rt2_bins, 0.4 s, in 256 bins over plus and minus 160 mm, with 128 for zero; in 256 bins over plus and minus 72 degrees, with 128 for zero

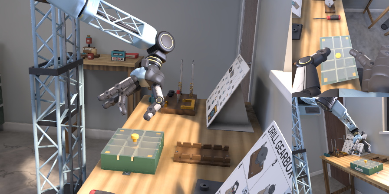R 382 -484 160, -18 -67 -72, -98 17 8, 59, tips 0 -43 176, 30 122 160, 0 39 178, -30 124 158. Camera 606 -1576 516, -17 95 -26, 98 18 2

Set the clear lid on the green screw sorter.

0 128 128 151 128 128 128 154 128 128 128 128 128 128 128 128 128 128 128 128
